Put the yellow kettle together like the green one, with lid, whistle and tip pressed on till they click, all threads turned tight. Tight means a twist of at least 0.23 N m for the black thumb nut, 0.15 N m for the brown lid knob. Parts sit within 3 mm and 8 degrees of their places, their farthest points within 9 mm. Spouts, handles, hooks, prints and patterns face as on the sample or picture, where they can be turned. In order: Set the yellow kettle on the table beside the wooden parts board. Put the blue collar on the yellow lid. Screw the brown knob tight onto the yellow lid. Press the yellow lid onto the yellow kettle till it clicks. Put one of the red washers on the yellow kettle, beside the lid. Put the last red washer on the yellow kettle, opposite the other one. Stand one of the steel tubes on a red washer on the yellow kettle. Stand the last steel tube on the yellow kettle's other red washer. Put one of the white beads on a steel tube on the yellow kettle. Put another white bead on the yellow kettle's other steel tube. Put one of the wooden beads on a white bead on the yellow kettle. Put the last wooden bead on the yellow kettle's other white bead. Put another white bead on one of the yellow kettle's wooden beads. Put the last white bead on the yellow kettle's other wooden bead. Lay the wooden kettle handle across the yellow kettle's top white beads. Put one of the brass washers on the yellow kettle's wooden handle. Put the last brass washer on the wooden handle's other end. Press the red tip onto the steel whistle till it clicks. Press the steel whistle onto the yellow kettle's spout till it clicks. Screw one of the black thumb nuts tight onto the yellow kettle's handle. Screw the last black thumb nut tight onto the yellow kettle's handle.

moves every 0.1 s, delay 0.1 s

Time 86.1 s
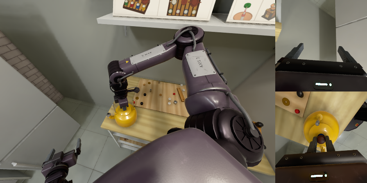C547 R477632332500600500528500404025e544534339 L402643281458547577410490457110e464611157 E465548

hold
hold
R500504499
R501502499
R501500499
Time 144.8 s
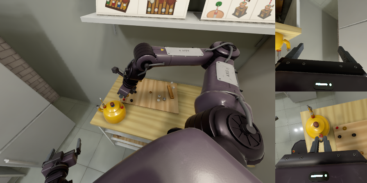C547 R474607337459590516535500594013e576544332 L402643281458548577410490457110e464611156 E465548

R489502499
R491503499
R495503499
R499503499
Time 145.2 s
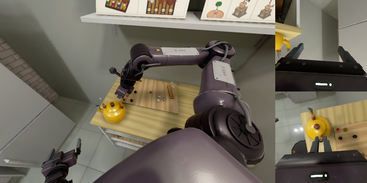C547 R471608337459590515535500594013e572544334 L402643281458548577410490457110e464611156 E465548

R501503499
R501504499
R500505499
hold
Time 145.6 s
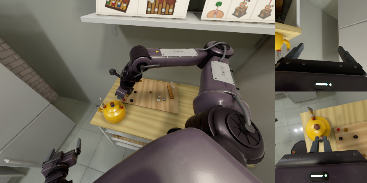C547 R471610337459590516535500594013e572545334 L402643281458547577410490457110e464611157 E465548

hold
hold
R500505499
R500512499
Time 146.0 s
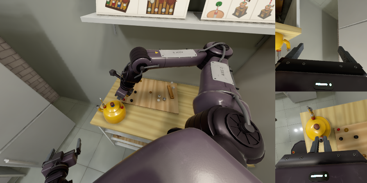C547 R471611337459590516535500594013e572545334 L402643281458548577410490457110e464611156 E465548

R500520499
R500526498
R502539498
R499541501
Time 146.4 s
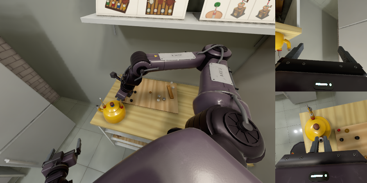C547 R470617338458589516535499594014e572548335 L402643281458547578410490457110e463611158 E465548

R499528501
R501522498e499506502
R501515496e498503501
R500509497500500500511
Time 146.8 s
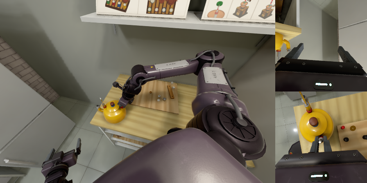C548 R471632337459590515535500594013e571553334 L402643280458548577410490457110e464611156 E465548

R500505498
hold
hold
hold
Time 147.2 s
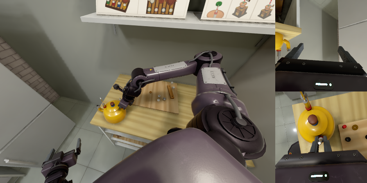C547 R471635337459590515535500594024e571554335 L402643281458548577410490457110e464611156 E465548

hold
hold
hold
R500491499
R500480499
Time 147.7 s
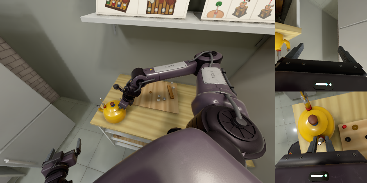C547 R471634337459590515535500594024e571554335 L402643281458548577410490457110e464611156 E465548

R500466499
R501456498500500500511
R503450499
R507452503500501500500
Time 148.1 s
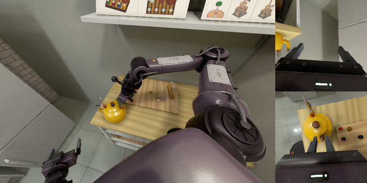C547 R471618337459590515535500594024e572549334 L402643281458547577410490457110e464611156 E465548

R522471512500504500500e520492489
R537493520500507500500e534500481
R544509523500509500500
R544518523500510500500
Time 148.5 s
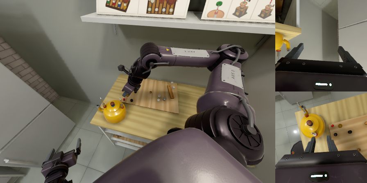C547 R482608344460590519542500591035e582545329 L402643281458548577410491457110e464611157 E465548

R542524522500509499500
R540525522500508499500
R539526521500508500500
R540526521500508500500
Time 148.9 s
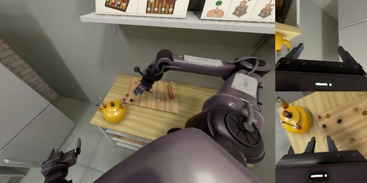C547 R501619354463590523554500584035e595551318 L402642281458548577410490457110e464611157 E465548

R541525521501508500500
R540525521501509500500
R539525521500508500500
R539526521500508500500
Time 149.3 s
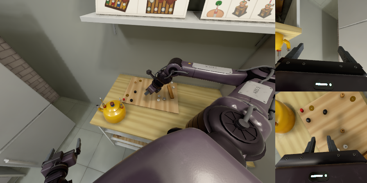C547 R521632365467590528565500576035e605555306 L402642281458548577410490457110e464611157 E465548

R540526521500508500500
R540525521501508500500
R537523519501508500500
R533520517500507500500
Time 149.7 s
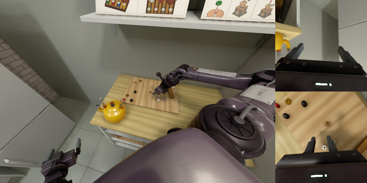C547 R538644375470590532574500567035e607554302 L402642281458548577410490457110e464611157 E465548

R524514512500505500500
R514508507501503499500
R506503502
hold
